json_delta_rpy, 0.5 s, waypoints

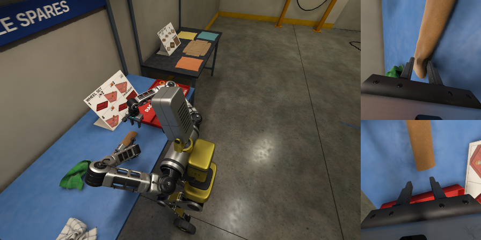R 456 -136 96, 11 1 -99, 99 0 11, 45. L 466 87 36, 75 1 -66, -66 -1 -75, 33. Base. Camera -131 475 1005, 25 -63 -74, -93 -37 0

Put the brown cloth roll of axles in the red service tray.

{"right": {"position": {"x": -0.1, "y": -0.1, "z": -0.4}}, "left": {"position": {"x": -29.9, "y": -1.2, "z": 7.3}}}
